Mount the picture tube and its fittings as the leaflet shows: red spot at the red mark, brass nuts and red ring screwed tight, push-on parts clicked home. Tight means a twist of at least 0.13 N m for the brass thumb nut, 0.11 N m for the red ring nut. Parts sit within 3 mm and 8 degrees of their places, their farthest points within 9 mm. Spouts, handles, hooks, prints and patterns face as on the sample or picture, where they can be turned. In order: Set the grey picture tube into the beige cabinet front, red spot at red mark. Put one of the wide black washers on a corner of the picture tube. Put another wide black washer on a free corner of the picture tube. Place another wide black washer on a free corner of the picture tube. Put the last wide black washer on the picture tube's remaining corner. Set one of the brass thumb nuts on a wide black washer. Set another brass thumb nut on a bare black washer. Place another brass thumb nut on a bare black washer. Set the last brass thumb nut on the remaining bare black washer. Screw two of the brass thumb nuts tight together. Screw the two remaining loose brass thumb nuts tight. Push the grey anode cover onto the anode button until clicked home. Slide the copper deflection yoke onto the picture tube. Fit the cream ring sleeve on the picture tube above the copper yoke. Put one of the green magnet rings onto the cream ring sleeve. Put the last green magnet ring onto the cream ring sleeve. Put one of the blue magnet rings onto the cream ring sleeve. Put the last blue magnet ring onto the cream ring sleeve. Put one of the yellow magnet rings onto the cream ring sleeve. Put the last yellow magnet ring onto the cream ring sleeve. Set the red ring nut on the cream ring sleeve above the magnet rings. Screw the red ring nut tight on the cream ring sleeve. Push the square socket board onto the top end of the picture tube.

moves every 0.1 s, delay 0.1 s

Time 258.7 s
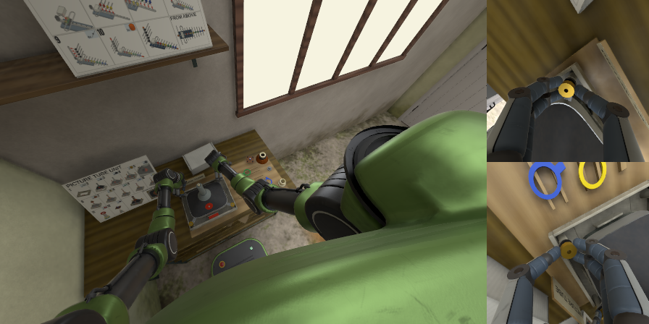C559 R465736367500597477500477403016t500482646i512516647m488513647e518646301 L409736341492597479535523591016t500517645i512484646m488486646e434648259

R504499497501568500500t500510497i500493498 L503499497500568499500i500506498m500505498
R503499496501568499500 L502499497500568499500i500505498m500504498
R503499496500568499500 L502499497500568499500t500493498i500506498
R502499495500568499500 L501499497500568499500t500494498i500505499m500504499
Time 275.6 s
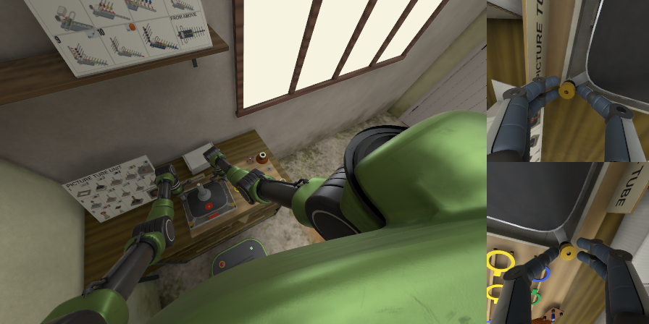C558 R466736367479597510413477543027t500478645i512522647m488521646e512641308 L410736340484597517565523428028t500523645i512478646m488479646e432643268

R501499501500433499500 L502498502500433499500
R501499502500433499500 L503498505501433500500
R501499503500432499500 L504498509502432500500t500498500
R500500504500432500500 L504498511502431501500
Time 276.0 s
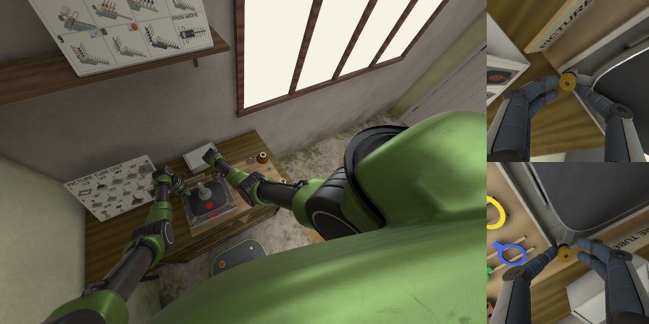C558 R466736368478597496404477482029t500476646i512522647m488521646e513642308 L410736340478597503596522481027t500522645i512478646m488479646e432644268

R500500504500432500500 L503500506501431500500
R500499502501432500500t500502500 L501500502501432500500t500501500
R499498499501433500500 L499499499501432500500
R499498498501433500500 L498498498501432500500
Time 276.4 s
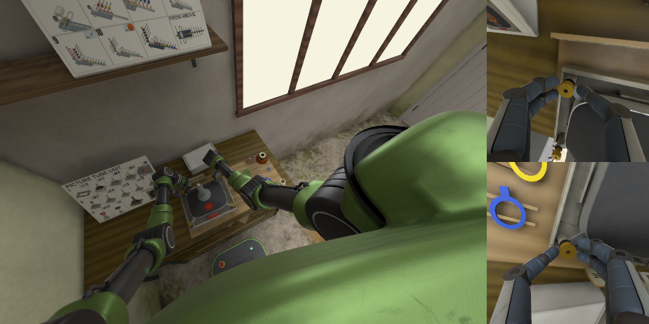C559 R465736367487597481443477421027t500478646i512522647m488521646e515644303 L410736341481597487582523552027t500522645i512478646m488479646e432646262

R499499498501433500500 L498498500501433500500
R498499500501436500500 L499499501501437500500
R499500501501443500500 L499499502501444500500
R499500501501457500500 L500500501501457500500t500498500
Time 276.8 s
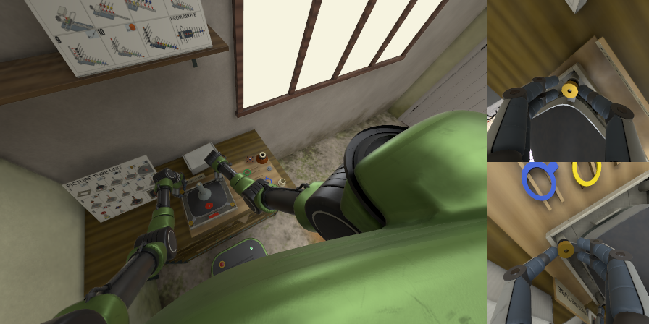C558 R465736367503597477510477403027t500477646i512522647m488521646e517646302 L409736342494597478527523594029t500524645i512478646m488479646e433647261

L500499500501474500500
R500499500500488501500
R501498499
L501499499
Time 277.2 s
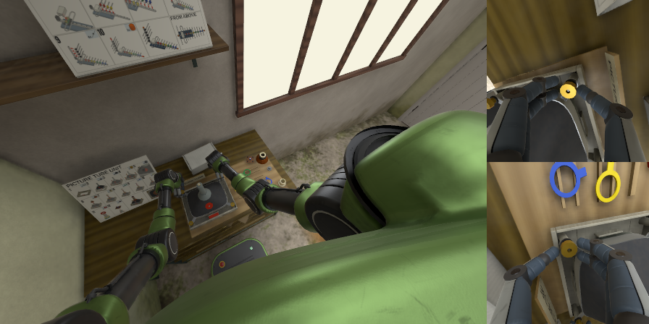C558 R465736368509597479537478410027t500478646i512522647m488521646e518646301 L409736342501597478498522597027t500523645i512478646m488479646e434648259

R501499499500500500500
Rt500505500i500496500m500496500 Li500504500m500503500
R501500499t500506500i500495500 L501499500t500499500m500504500
R502499499t500506500i500495500m500496500 L501499501t500501500i500504500m500504500
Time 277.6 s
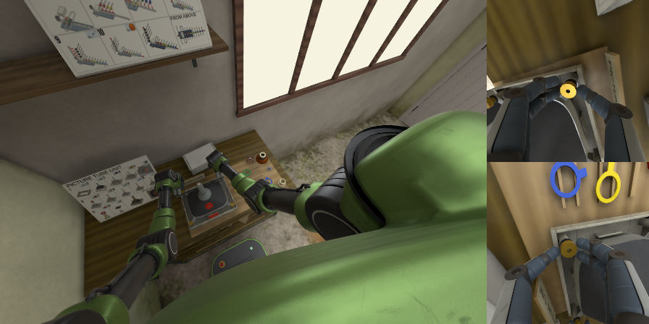C558 R465736368509597479538477410023t500480646i512520647m488520646e519647301 L409736342501597478498522597026t500523645i512480646m488480646e434648259

Rt500501500i500498500m500496500 L501499501t500501500i500504500m500504500
Rt500500499i500500499m500496500 Lt500501500i500504500m500504500
Rm500496500 Li500504500m500504500
R502499499500502500500m500496500 L501499500500502501500i500502500m500504500
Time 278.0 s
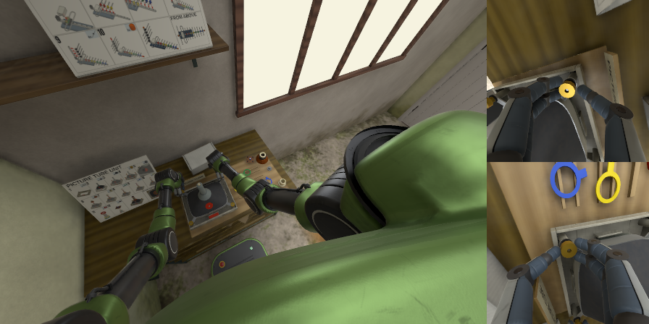C558 R465736368509597479538477410019t500480646i512519646m488514646e519647301 L409736342501597477498523597022t500523646i512484647m488485646e434648260

R502499500500513500500m500496500 L501499500500513501500t500499500i500501500m500501500
R502499500500528500500t500501500i500501500m500496500 L502499499500528500500t500496499i500503499m500502499
R503499500500544500500m500501500 L503499499500544500500t500493498i500506498m500504498
R503499499500556500500t500504499i500498500m500498499 L503499499500556500500t500492497i500507497m500505498
